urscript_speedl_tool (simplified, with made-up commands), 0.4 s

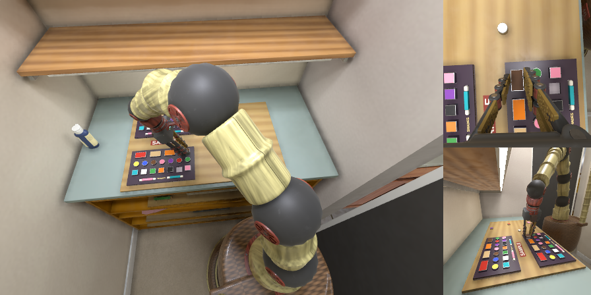R -165 729 468, 35 94 4, 9 0 -100, 29. Camera 780, 0 84 55, 100 0 0

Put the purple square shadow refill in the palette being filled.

speedl(in_tool([0.006, 0.000, -0.013, 0.00, 0.00, 0.00]), a=5)
rq_move(173)
